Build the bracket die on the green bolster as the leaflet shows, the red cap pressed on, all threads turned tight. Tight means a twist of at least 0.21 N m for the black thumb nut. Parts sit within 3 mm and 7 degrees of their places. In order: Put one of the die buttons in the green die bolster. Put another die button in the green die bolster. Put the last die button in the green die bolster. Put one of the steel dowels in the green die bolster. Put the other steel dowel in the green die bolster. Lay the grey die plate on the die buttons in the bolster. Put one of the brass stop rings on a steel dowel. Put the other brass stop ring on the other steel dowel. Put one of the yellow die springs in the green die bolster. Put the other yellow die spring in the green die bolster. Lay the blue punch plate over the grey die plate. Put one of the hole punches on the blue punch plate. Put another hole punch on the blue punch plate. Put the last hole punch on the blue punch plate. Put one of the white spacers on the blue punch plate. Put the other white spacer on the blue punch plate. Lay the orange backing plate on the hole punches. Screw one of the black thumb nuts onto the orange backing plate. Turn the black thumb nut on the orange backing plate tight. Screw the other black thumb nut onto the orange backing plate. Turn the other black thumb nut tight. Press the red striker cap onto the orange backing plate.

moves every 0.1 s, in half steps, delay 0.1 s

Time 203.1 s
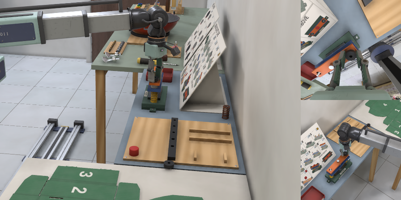C523 R511638632500600500428500430030e487583627

R500502500500656500500
R500502500500656500500
R500502500500656500500
R500502500500658500500
R500502500500658500500
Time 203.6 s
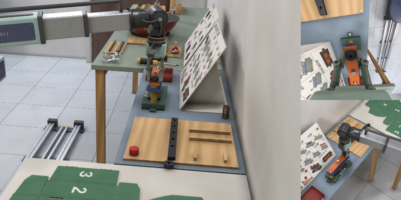C523 R511638632500600500404500528030e487584627

R500502500500654500500
R500502500500620500500
R500502500500574500500
hold
hold
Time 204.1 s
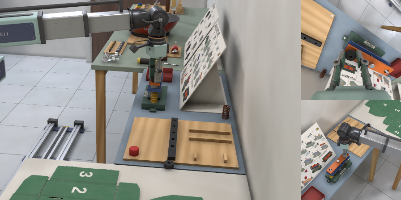C523 R511639632500600500455500589030e487584627

hold
hold
R500500500500498500510
R500500500500498500508
hold
hold
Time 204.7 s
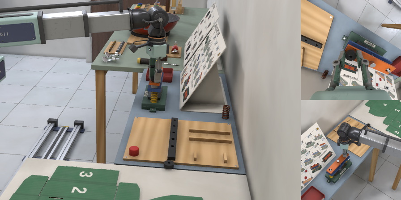C523 R511639632500600500458500591038e487584627

R500500500500496500500
R500500500500462500500
R500500500500414500500
R500500500500372500500
R500500500500350500500
